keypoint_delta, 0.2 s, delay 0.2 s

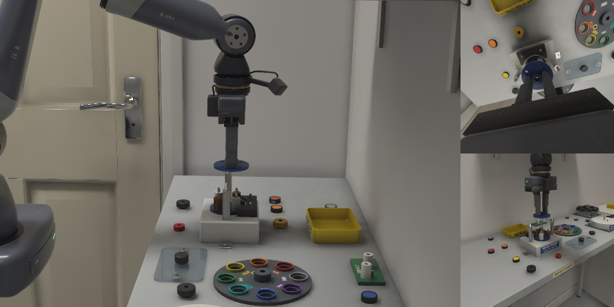R 5 340 1232, -1 100 0, -3 0 -100, 22. Camera 1340, 0 26 97, 100 -1 0

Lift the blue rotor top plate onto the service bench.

R555519450499500495499500506
